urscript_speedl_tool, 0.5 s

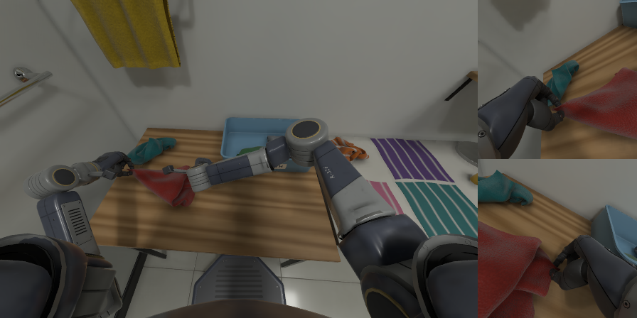R -171 587 366, -25 97 6, 4 -5 100, 0, tips 16 38 123, 17 56 124, 6 45 63, -10 43 56, -22 41 51. L -414 510 340, 7 98 20, 5 19 -98, 0, tips 14 -38 123, 16 -55 124, 6 -45 62, -10 -43 56, -22 -42 51. Base. Head 0 52. Camera 614, 0 79 61, 100 0 0

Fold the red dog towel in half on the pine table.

speedl(in_tool([0.021, 0.017, -0.114, -0.15, -0.05, -0.08]), a=5) # right
rq_move(255) # right
set_thumb([0.000, 0.000, 0.000]) # right
set_index([0.000, 0.000, 0.000]) # right
set_middle([0.000, 0.000, 0.000]) # right
set_ring([0.000, 0.000, 0.000]) # right
set_little([0.000, 0.000, 0.000]) # right
speedl(in_tool([-0.017, -0.028, -0.064, 0.15, -0.08, -0.07]), a=5) # left
rq_move(255) # left
set_thumb([0.000, 0.000, 0.000]) # left
set_index([0.000, 0.000, 0.000]) # left
set_middle([0.000, 0.000, 0.000]) # left
set_ring([0.000, 0.000, 0.000]) # left
set_little([0.000, 0.000, 0.000]) # left
set_base([0.000, 0.000, 0.000])
set_head([0.00, 0.00])
